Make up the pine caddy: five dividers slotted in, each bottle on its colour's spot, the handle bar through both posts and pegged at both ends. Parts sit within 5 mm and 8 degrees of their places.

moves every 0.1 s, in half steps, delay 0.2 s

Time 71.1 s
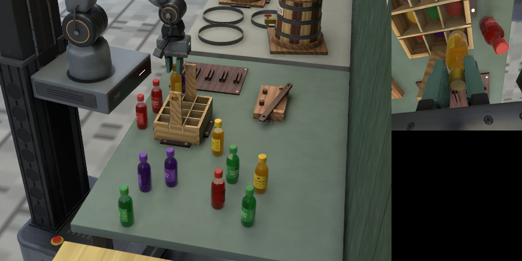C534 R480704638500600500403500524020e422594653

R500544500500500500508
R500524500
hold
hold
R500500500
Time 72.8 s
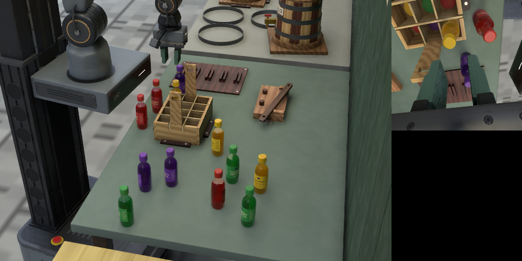C534 R477696643501600499403501524028e412593656

R522556573
R532550558
R531534540
R518518522
R507506507
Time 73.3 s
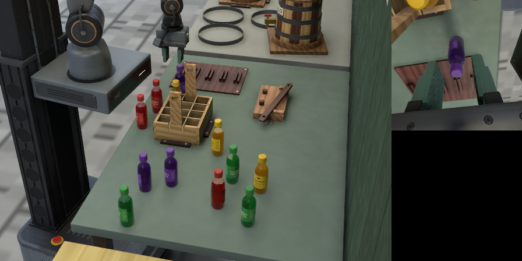C534 R479706662500600499403500524037e422594657

hold
hold
R505522514
R506544525
R504542519
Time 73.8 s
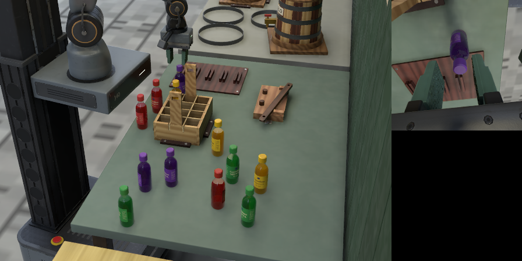C534 R482708664500600500403500524037e426595658

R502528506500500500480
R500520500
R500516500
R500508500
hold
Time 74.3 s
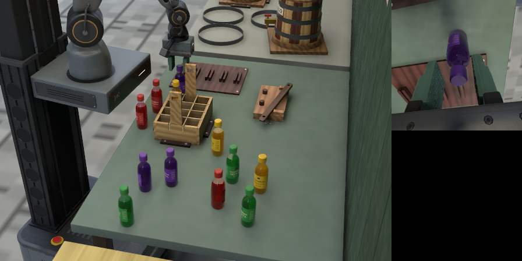C534 R482718668500600500403500524037e436598660

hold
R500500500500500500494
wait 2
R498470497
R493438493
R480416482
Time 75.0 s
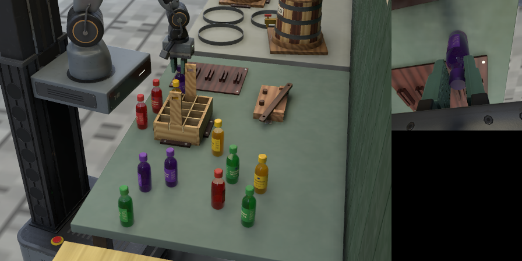C534 R482719668500600500403500524020e437598660

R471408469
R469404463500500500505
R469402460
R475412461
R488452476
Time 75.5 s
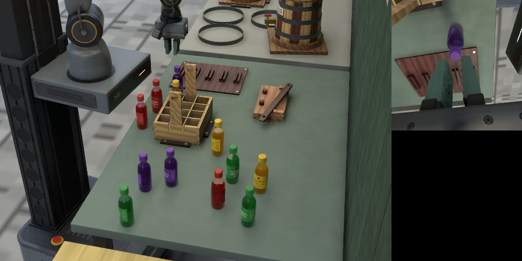C534 R477696662501600500403501524015e411593656

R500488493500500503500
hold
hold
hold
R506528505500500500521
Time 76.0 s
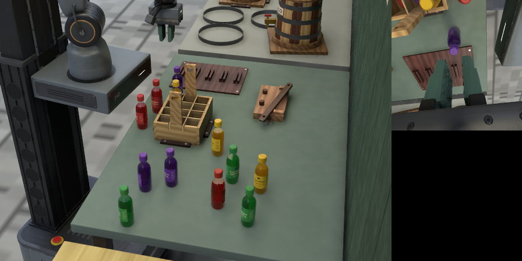C534 R474685657500600500403500524016e399594656

R514558512
R517580517
R518586519
R517576517
R514556512
